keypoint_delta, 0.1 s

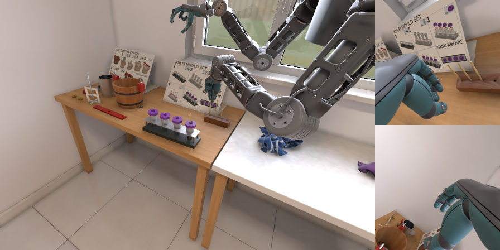R -45 65 1047, -57 80 17, -77 -59 24, 60, tips 15 9 124, 24 84 126, 7 84 125, -10 40 66. L 145 360 826, -3 100 4, 15 4 -99, 13, tips 15 -27 124, 21 -63 125, 6 -49 125, -10 -41 59. Base. Camera 562, 3 54 84, 100 -6 0

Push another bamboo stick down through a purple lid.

R500500500497497501503502499t500500500i500500500m500500500r500500500 L537500535499501502501499511t500500500i500500500m500500500r500500500 B500500500
